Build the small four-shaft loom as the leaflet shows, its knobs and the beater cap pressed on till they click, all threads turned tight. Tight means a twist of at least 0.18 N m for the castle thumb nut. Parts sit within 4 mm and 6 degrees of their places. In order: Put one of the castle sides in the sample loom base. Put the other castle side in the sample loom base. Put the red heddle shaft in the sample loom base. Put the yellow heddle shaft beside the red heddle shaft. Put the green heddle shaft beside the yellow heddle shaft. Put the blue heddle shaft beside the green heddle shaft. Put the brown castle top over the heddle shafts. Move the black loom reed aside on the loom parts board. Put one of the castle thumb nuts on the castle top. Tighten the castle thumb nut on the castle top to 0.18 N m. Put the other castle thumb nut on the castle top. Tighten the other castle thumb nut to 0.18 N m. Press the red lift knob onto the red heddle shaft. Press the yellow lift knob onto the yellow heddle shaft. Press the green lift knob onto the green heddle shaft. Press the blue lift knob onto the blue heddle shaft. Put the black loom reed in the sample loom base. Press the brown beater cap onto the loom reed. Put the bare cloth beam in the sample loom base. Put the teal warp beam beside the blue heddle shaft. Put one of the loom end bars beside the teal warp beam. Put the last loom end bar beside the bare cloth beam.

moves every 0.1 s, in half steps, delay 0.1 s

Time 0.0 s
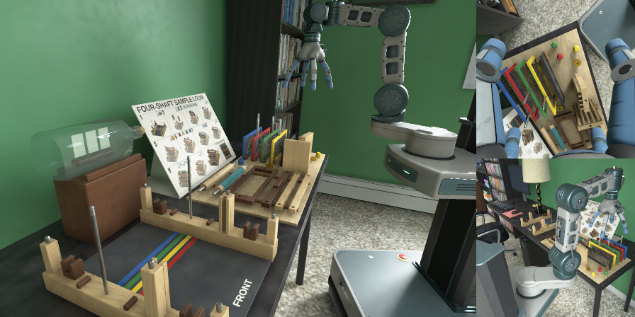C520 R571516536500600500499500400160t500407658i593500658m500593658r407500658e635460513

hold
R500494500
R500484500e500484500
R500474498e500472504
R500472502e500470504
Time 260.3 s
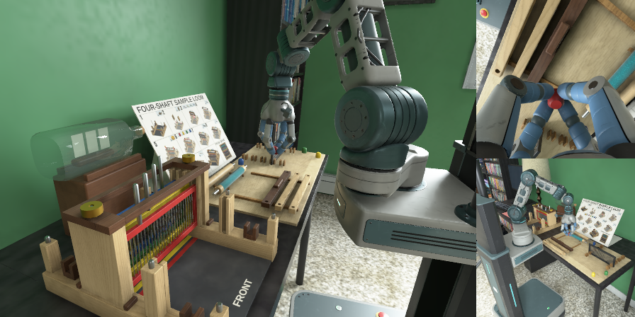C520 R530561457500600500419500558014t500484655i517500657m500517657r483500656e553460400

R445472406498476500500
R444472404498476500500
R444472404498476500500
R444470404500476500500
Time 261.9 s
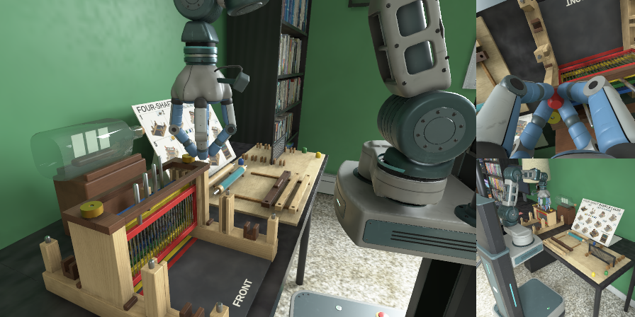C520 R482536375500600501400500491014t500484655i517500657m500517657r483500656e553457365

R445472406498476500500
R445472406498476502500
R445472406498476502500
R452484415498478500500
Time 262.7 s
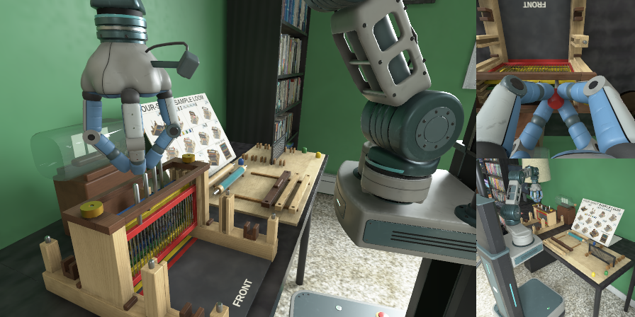C520 R463532342501600500407501463014t500484655i516500657m500517657r483500656e534465356

hold
R500502500
hold
hold
hold
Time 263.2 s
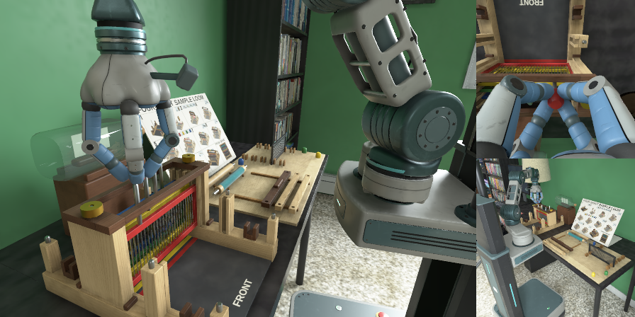C520 R463534342500600500407500463014t500484655i516500657m500517657r483500656e534466356

R498504502
R496508502498500500500
R495508505
R495508505496500500500
R495510505t500528482m500453456r545500460
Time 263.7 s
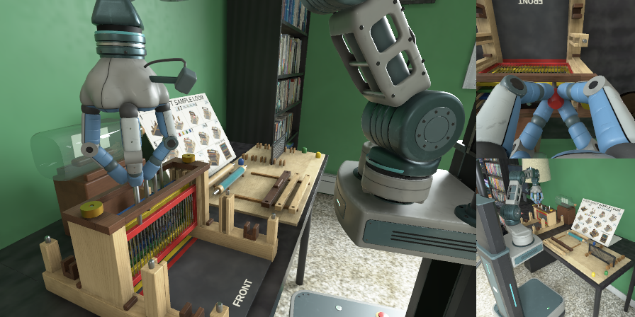C520 R462535342500600499407499463014t500484655i516500657m500517657r483500656e533466356

R495510505
R494510503498500500500
R496510502
R496510504
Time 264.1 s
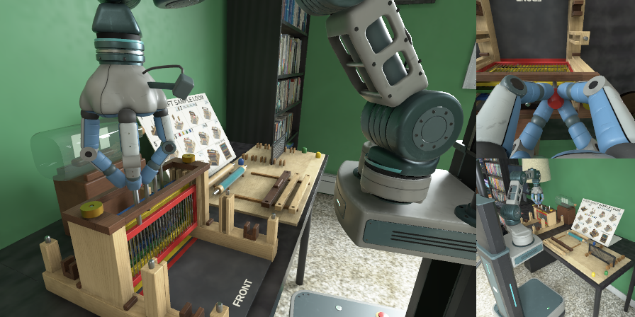C520 R461538343500600497407499462014t500484656i517500657m500517657r483500656e532467357

R496512502
R496512502500502502500
R498498502500500500500
hold
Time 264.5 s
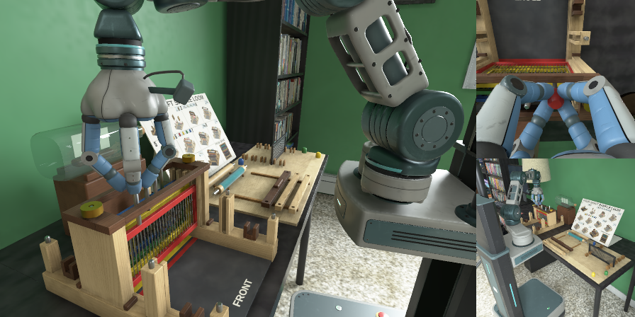C520 R461539343499600497407498463014t500483656i517500656m500517657r483500656e532467357

R498500502500500500500
R498500502
hold
hold
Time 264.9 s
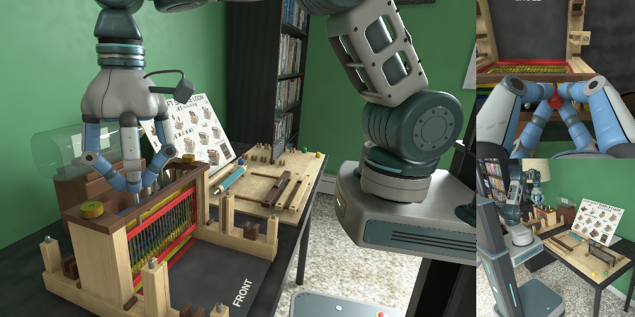C520 R461539343500600497407498462014t500483656i517500657m500517657r483500656e532467358

R496498502
hold
R496496502
R495496505498502502500
R495496505
R500500500500500500500
Rt500527483i454500458
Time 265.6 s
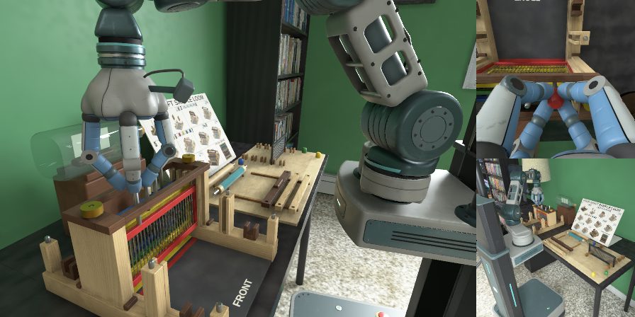C520 R461538343499600496407498463014t500483656i517500657m500517657r483500656e532466358

hold
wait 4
R498498502
R498496502
R496496502502498502500
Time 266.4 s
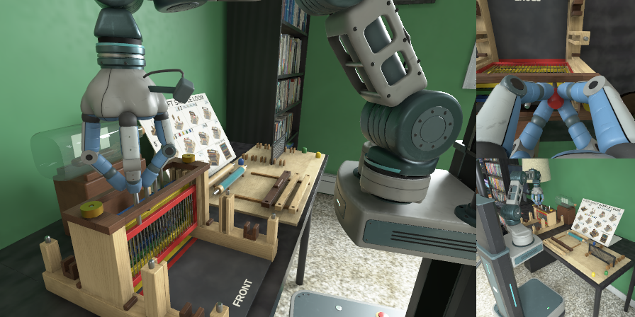C520 R461539343500600496407498462014t500483656i517500657m500517657r483500656e532466358

hold
hold
R496500502
R496504502
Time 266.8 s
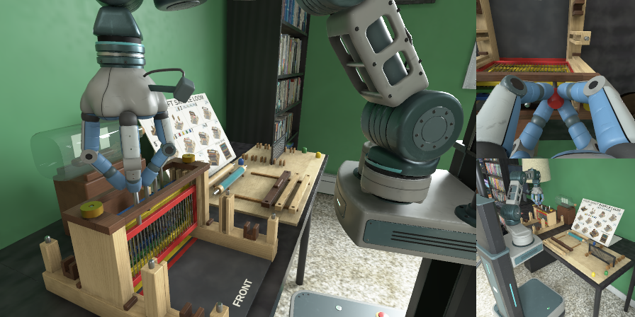C520 R461538343499600497408498461014t500483656i517500657m500517657r483500656e532466357

R496510502
R496514502
R498500500
R496500502
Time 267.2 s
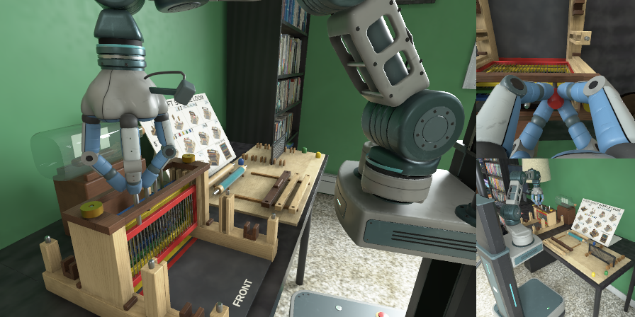C520 R461539343499600497408498461014t500483656i517500657m500517657r483500656e532467357

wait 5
R494500503
R494498503
R494494503500500504500
R496490502499502506500
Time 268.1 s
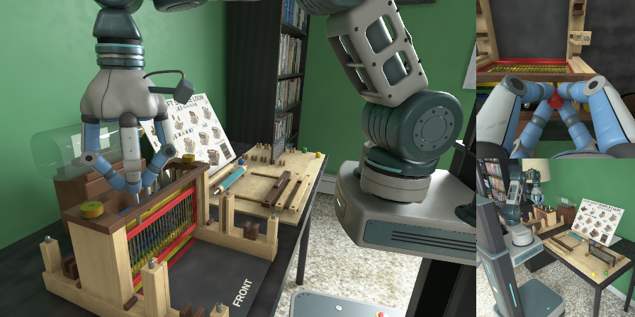C520 R461539343499600497408499461014t500483656i517500657m500517657r483500656e532467357

R496488502497504506500
R496492500498502504500
R496498500
R496502500t500527484i454499457m500453455r545499460
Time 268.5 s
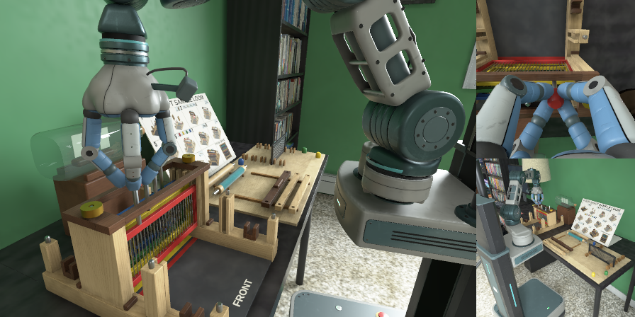C520 R461537343497600497407496463014t500483656i517500657m500517657r483500656e534465357

R496508502
R496512502
R494514501
R494510501
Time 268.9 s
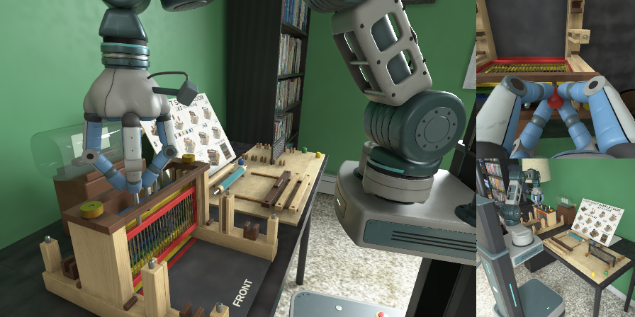C520 R461539343496600497407495462014t500483656i517500657m500517657r483500656e534466357

R498500500500500500500
hold
hold
hold
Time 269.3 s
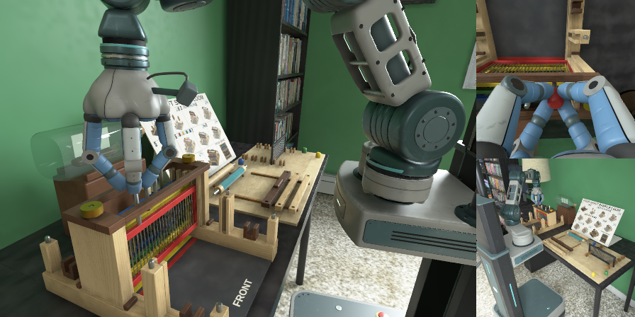C520 R461539343497600497407496462014t500483656i517500657m500517657r483500656e534466357

hold
hold
R496502500500500502500
R494504501
R494506501
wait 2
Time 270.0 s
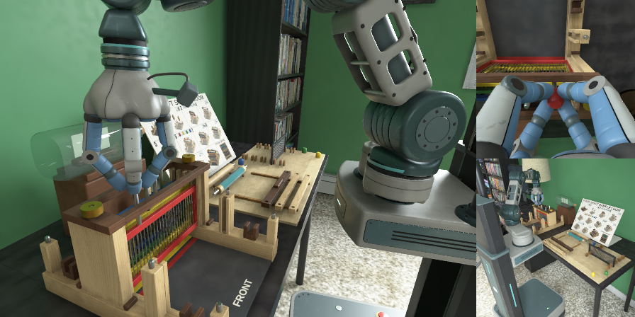C520 R461539343496600497408495462014t500483656i517500656m500517657r483500656e534466357

R496506500i454499457r545499460
R496508500i454499457r545499460
R498510500i454499457r545499460
R500508500i454499457r545499460
Rt500526484i454499457r545499460
Ri454499457r545499460
R496504502i454499457r545499460
R498504502i454499457r545499460
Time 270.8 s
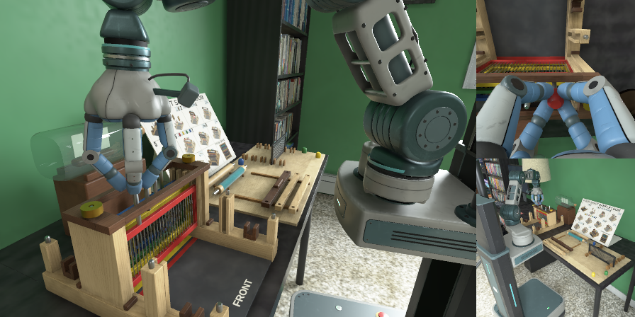C520 R461539343496600497408495462014t500483656i516500656m500517657r483500656e535465357

R498504500i454499457r545499460
R500502500i454499457r545499460
Ri454499457r545499460
Ri454499457r545499460
R498498498i454499457r545499460
R498500498i454499457m500453454r545499459
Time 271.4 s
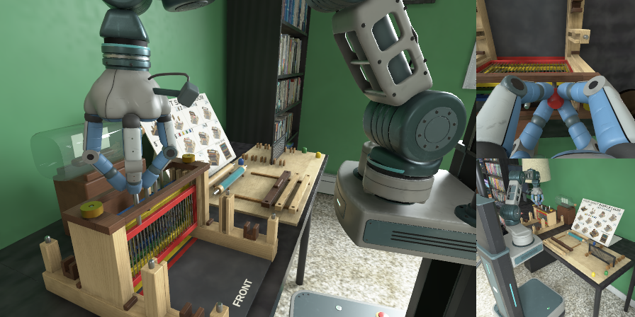C520 R461539343496600497407495462014t500483656i516500656m500517657r483500656e535465357

R500504498i454499457r545498460
R500506498i454499457r545498460
R500508498i454498457r545498460
Ri454498457r545498459
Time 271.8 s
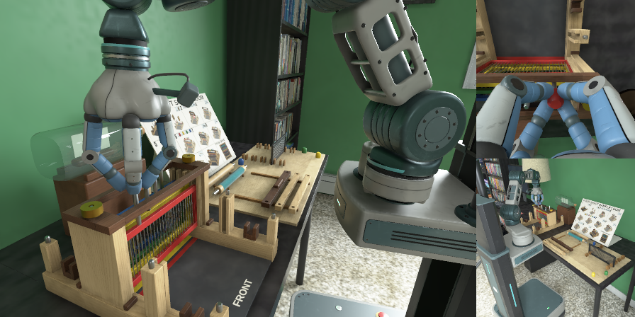C520 R461539343496600497407495463014t500483656i516500656m500517657r483500656e535465357

R498506498i454498457r545498459
R496504498i454498456r545498459
Ri454498456r545498459
R496502498i454498456r545498459
R496500502i454498456r545498459
R496502502i454498456r545498459
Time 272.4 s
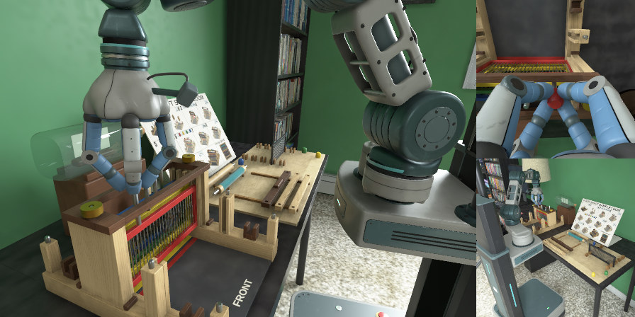C520 R461539343496600497407495462014t500483656i516500656m500517656r483500656e534466357

R498504502i454498456r545498459
R500506500i454498456r545498459
Ri454498456r545498459
R498508500i454498456r545498459
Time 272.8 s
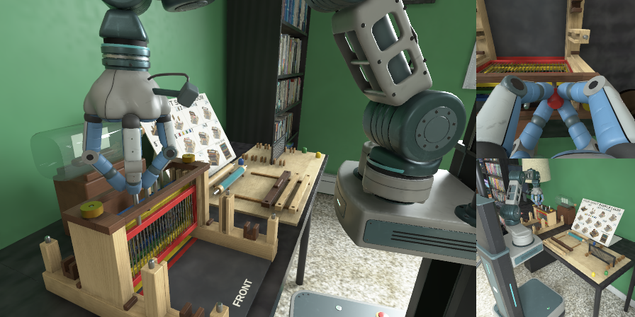C520 R461539343496600497407495462014t500483656i516500656m500517656r483500656e535465357

R498506502i454498456r545498459
R498504504i454498456r545498459
R499504506i454498456r545498459
R499502506i454498456r545498459
R500502504i454498456r545498459
R500502502i454498456r545498459
R500504502i454498456r545498459
R500506502i454498456r545498459
R500508500i454498456r545498459
R500508502i454498456r545498459
